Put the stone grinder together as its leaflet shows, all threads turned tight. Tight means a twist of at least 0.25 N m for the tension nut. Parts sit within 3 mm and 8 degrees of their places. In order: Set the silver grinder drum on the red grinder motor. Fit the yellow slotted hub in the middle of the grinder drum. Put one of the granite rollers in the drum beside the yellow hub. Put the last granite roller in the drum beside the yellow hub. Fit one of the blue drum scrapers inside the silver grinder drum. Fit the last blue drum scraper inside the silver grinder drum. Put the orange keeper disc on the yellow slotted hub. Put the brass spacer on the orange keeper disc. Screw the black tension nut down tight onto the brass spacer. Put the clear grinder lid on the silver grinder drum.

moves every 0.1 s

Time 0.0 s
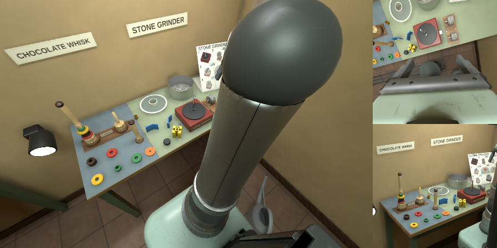C552 R544588384478595523591512539110e522520288

hold
R494502505500499500500
R486506514500498500500
R478513522500497499500
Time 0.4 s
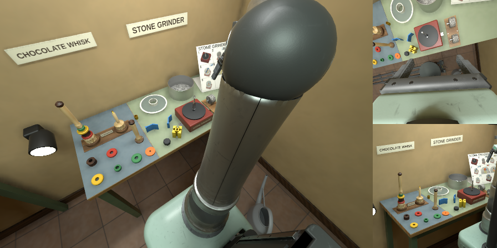C552 R540590388477595523590512541110e523520290

R472520527500496498486
R468523530500495498500
R468524530499494498488
R469525530500493498500
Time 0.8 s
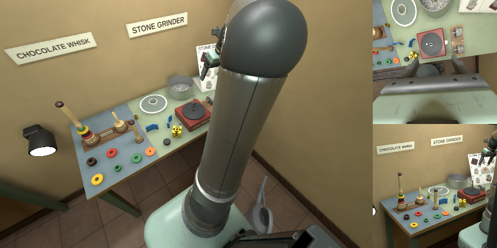C552 R526601401479596520587510549084e524523301

R470526530500493498487
R469526529500492498500
R469526529500492498488
R470526529500492498500
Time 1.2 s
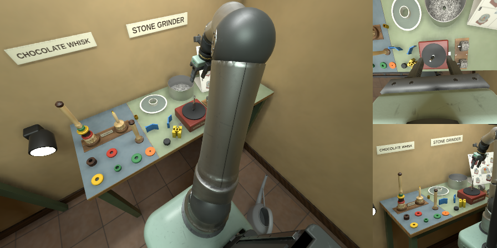C552 R512612414479596516581507559059e523528316

R470526529501492498488
R470526529501492498500e496520533
R470527529500492497488e494522534
R471527529500492497500e490524534
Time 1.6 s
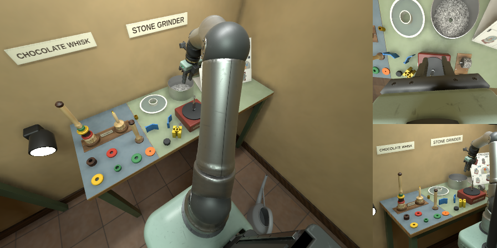C552 R499624427481597514573504568035e521538332

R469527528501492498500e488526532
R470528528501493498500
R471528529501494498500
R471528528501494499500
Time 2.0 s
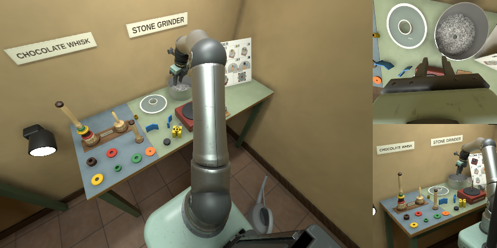C552 R486637440483598513565502576035e514551346

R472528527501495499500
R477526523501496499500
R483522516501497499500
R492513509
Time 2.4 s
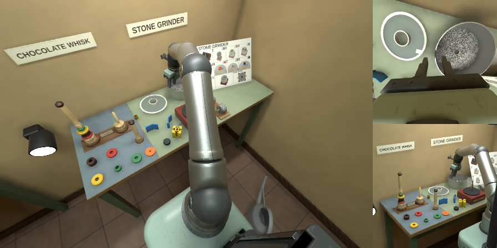C552 R476647449484598512561500580035e507565357

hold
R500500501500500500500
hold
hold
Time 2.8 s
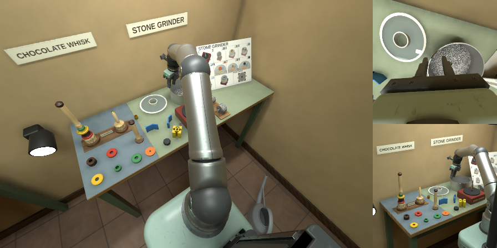C552 R476648449484598512561500580035e507567357

R503499492
R507499481500501500500
R509498476
R509499477500501500500
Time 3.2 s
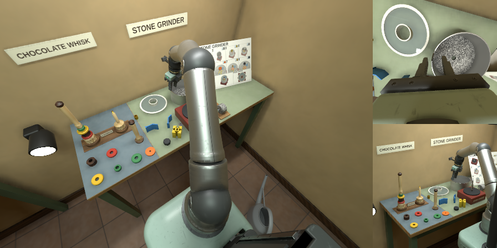C552 R479647442484598513561500579035e509559353

R507500484
R503499493
hold
hold
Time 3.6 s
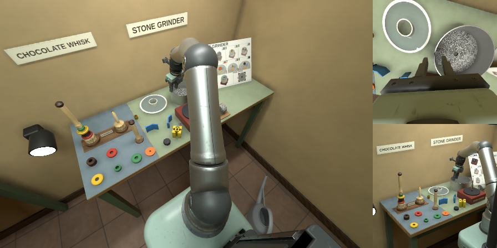C552 R480647439484598513562500579035e510555350

R500511498e504503503
R501523497
R501530498
R500532499
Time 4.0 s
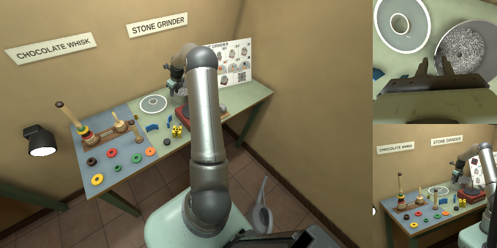C552 R480657438484598513562500579035e511558352

R500533499
R500530500
R500521500
R500512500
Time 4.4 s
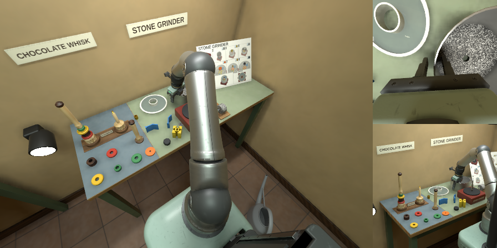C552 R481669438484598513562500579035e510563356

R500505500
R500501500
hold
R500499500500500500465
R500500500
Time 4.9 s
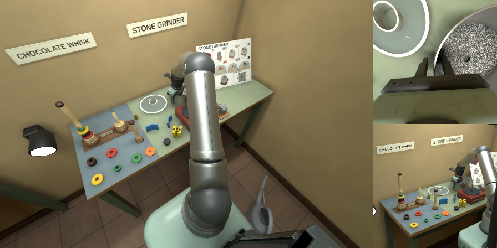C552 R481669438484598513562500579024e510564356

hold
hold
hold
hold
R500488500
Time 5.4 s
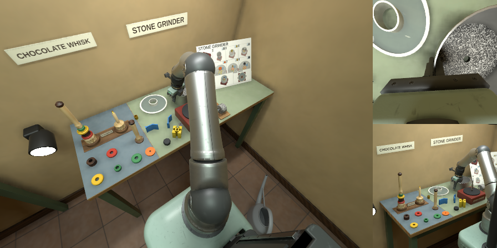C552 R481669437484598512561500579004e510564356

R500476500
R502461500
R504448499e501474482
R502443497
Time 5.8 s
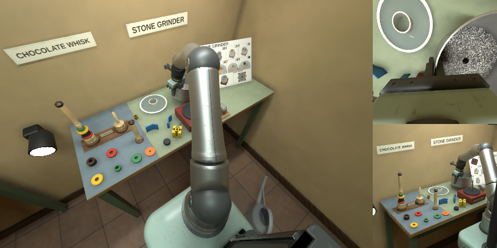C552 R481653436481598509562504579005e512558352

R503447494
R504451490
R506452486
R508454482
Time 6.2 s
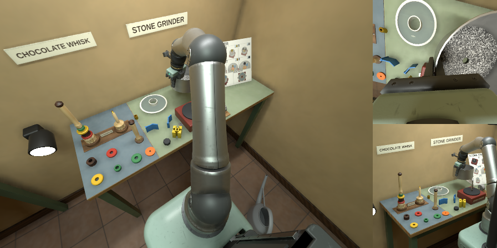C552 R483633430482598510562504579005e513547343

R509456478
R510461472
R511466468
R512472463e506473461
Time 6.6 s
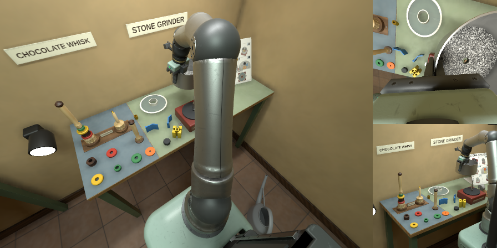C552 R487619417482598510562503579005e515535329

R514478460
R515485458
R515491458
R515498460502500497500
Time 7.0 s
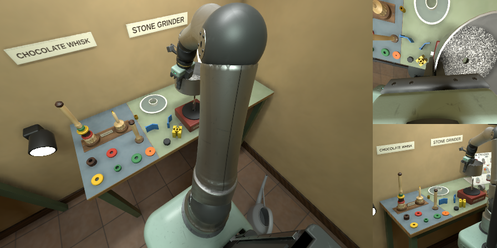C552 R493615399481598510562503579005e518526311

R513502464
R510506473
R507506483
R504503492
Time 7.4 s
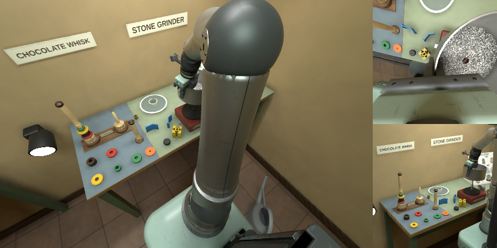C552 R496619388481598510562504579005e518523302

hold
hold
hold
R499502502505500496500
R498509504507500494500
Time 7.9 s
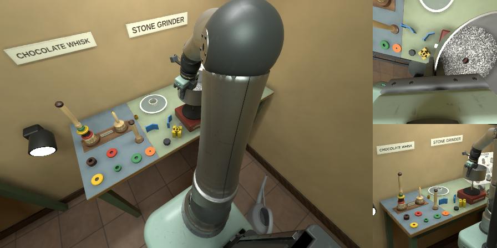C552 R496620388483598511562502579005e517523302

R498513503
R501513501504500497500
R502514500
R502514500
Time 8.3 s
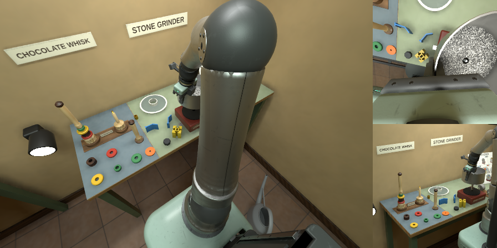C552 R495628389484598514562499579005e517524305

R501513500
R501511499
R501504500
hold
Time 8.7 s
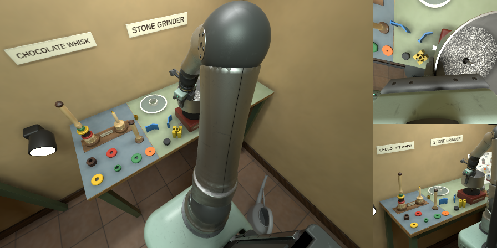C552 R495635389484598513562499579005e517525308

R502495500
hold
R502496500504500496500
hold
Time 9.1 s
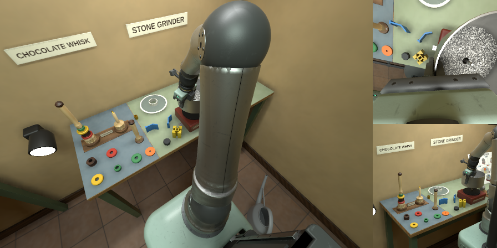C552 R495635389485598514562498579005e517525308

R501496500
R501499500
R501501500
R501502500
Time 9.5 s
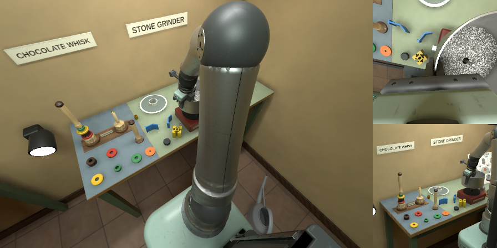C552 R495636389485598514562498579005e517525309

R502501500
R502501500
R502501500
R501501500
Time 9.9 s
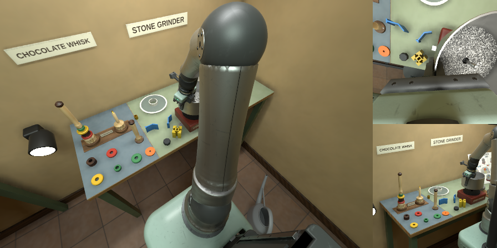C552 R495638389485598514562498579005e517526310

R501501500
R501501500
R501501500
R501502499
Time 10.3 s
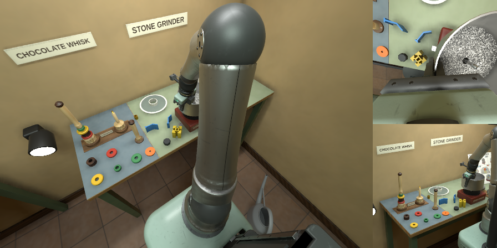C552 R495641389485598514562498579005e517526312

R501502499
R501502500
R501501500
R501501500
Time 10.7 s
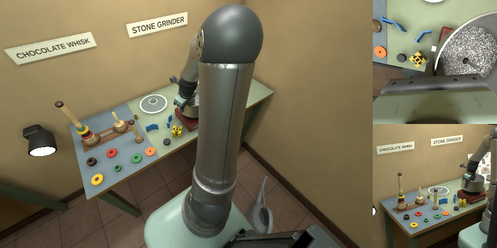C552 R495643389485598515562498579005e517527313

R501501500
R501501500
R501501500
R501502500
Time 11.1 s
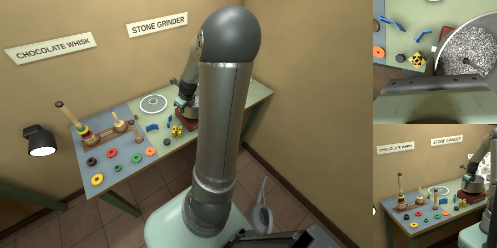C552 R495646389485598515562497579005e517528315

R501502500
R501501500
R501501500
R500494499
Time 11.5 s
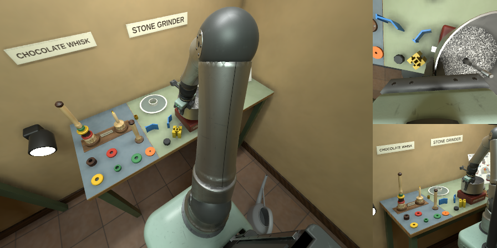C552 R495648389486598515562497579005e517528317

hold
R501493499
hold
hold
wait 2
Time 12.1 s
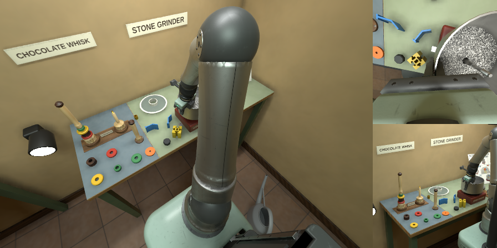C552 R495648389485598515562497579005e517528316

R501493500
hold
R501496500
R501500500
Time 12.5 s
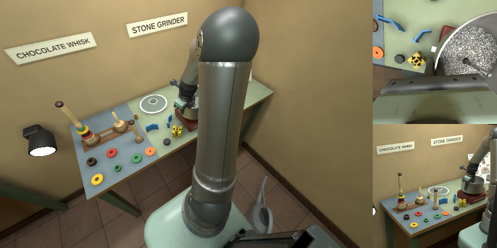C552 R495648389486598515562497579005e517528316

R501501500
R501501500
R501501500
R501502500
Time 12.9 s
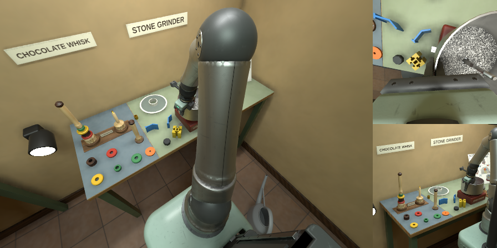C552 R495650389485598515562497579005e517529317

R501502499
R501501499
R501499499
hold
R501497500
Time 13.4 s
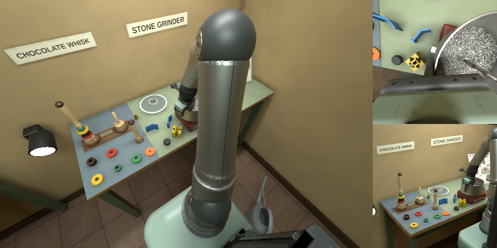C552 R495652389485598515562497579005e517529319

hold
R500496499503500497500
hold
hold
hold
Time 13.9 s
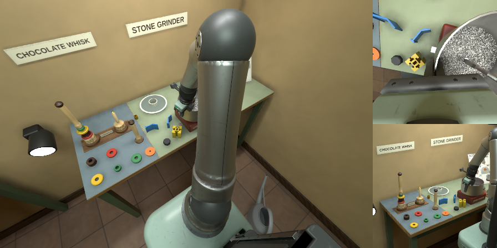C552 R495652389486598516562496579005e517529318

R500500500500500500517
hold
R501501499500500499500
R501501499
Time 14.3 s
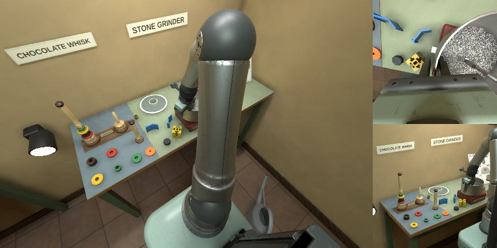C552 R495652389485598514562498578022e517529319

hold
hold
hold
R501487500
R500473500500498500500
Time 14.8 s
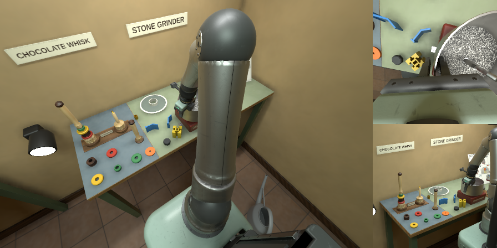C552 R495650389485598515562497579022e517529317

R499466499500491500500
R499466500500482501500
R499467499501472502500
R498469498501463503504
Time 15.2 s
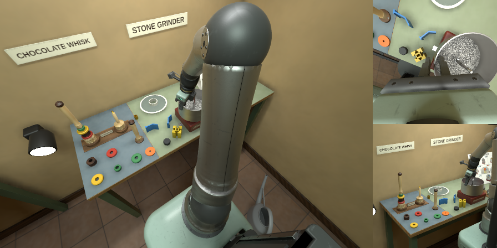C552 R495635389481598511539497592022e519525310

R498470497500459503500
R499472497499457503506
R498474496499456503500
R499476496499457503505e510504510
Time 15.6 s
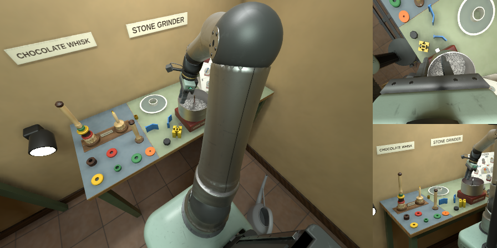C552 R494622387474596495475498597032e522525310

R499477495498457503500
R500478494497457503505
R499479492497456502500
R500481491497457502504
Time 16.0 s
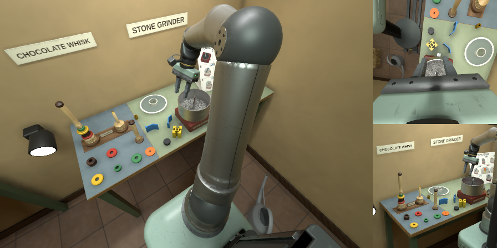C552 R494612384480595476420499561042e525528315

R499490489497457501500
R497501487497457501505
R497510487497457500500e499506511
R500515490497457499504
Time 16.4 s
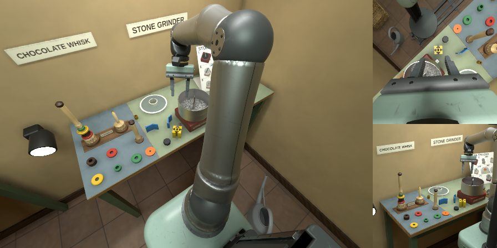C552 R493611379499594465400499499051e524530319

R501518493497457499500
R500518494497457499505
R501519495497457498500
R501519497498457498505
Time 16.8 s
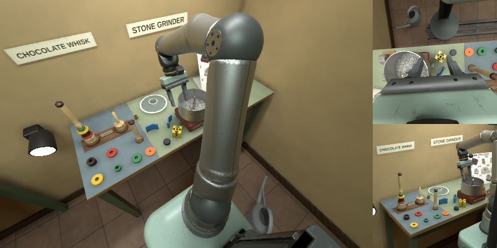C552 R494619376525592468422499437060e522532323

R501519497498457498500e498501501
R501519498499457497504e499499499
R500520500499457497500
R498520500500457497505
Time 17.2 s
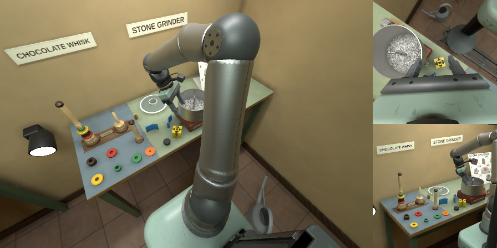C552 R494628376543590490478499402069e521532323

R499520500500457497500
R498520500501457497500
R497522500501457498500e502495489
R495523500501457498500e504495490
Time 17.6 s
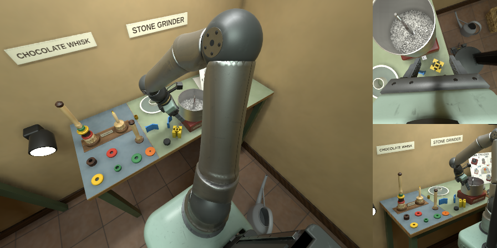C552 R493638376544587521544499410074e520529318

R495525500502457498500e503496490
R494526499503457498500e503497493
R494527499503459499500e505499498
R493528498503461500500e507503506
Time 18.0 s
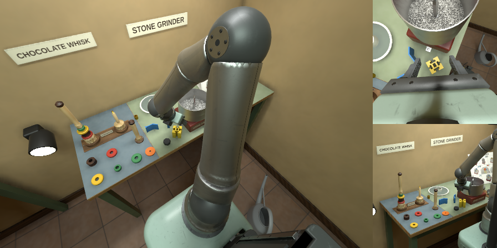C552 R490649376524585547590499455074e522528316

R494525497502469500500e509506512
R495519497501478500500e510508514
R497511499501489500500e507506509
hold
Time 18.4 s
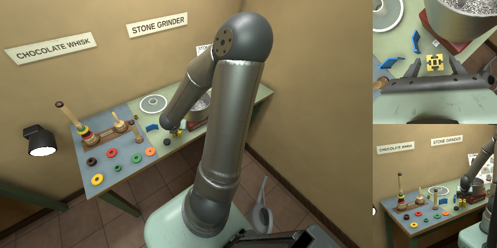C552 R488658374506584554599500489074e525531321

R500500501500500500500
hold
hold
hold
hold
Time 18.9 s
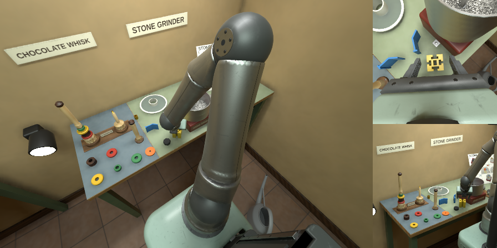C552 R488658375506584554599500489074e525531321

R500507500
R500515500
R499519501
R499519500
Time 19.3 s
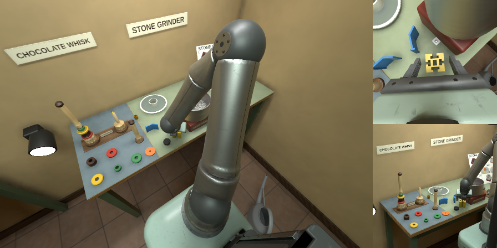C552 R488664375506584554599500489074e527535328

R500515500
R500509500
R500504500
hold
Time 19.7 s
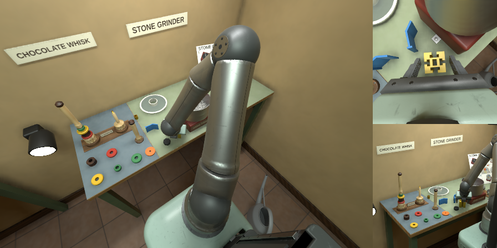C552 R488668375506584554599500489074e527540334

hold
R500499500500500500460
R500500500500500500460
R500500500500500500460
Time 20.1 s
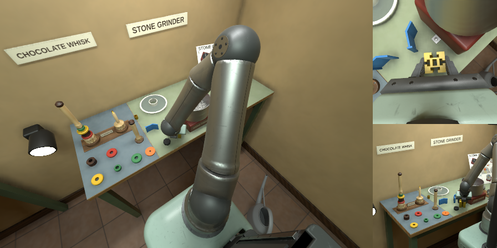C552 R488668375506584554599500489048e527540334

R500500500500500500490
R500500500500500500490
R500500500500500500490
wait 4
R500485500500502500500
R501468500500504500500
R503453501500509500500e487466445
